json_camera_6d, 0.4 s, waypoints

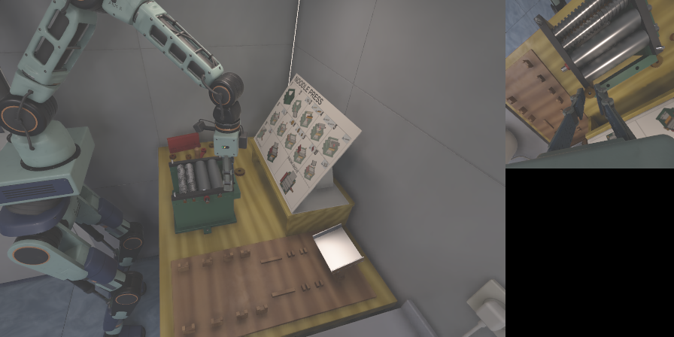R -71 37 801, -4 78 62, 5 -62 78, 24. Base. Camera 700, 4 -79 -62
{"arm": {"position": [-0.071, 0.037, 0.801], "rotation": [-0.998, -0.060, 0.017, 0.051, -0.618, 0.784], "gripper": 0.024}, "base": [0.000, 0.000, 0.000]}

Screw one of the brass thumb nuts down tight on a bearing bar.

{"arm": {"position": [-0.070, 0.037, 0.801], "rotation": [-0.998, -0.066, 0.024, 0.060, -0.618, 0.784], "gripper": 0.034}, "base": [0.000, 0.000, 0.000]}
